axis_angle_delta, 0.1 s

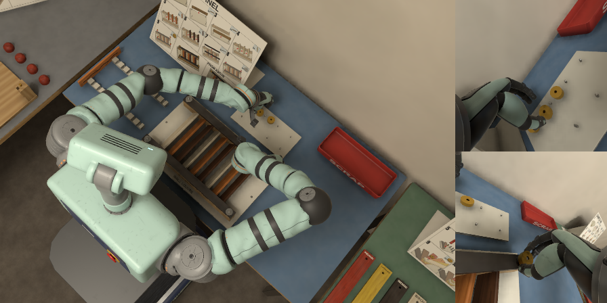R 457 -184 913, 0 0 -100, 78 -63 0, 20, tips 13 23 104, 21 56 105, 5 54 105. L 612 -18 877, 0 0 -100, -98 20 0, 35, tips 12 -15 105, 20 -63 105, 6 -63 105. Base. Camera 6 -306 2305, 27 18 -95, 67 -74 5

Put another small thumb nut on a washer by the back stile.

right position: 0.0 0.0 -0.1; gripper: 0.5; thumb: 0.1 1.3 -0.4; index: -0.1 -0.5 -0.2; middle: 0.0 -0.4 -0.1
left position: 0.0 0.0 -0.9; thumb: 0.0 0.0 0.0; index: 0.0 0.0 0.0; middle: 0.0 0.0 0.0
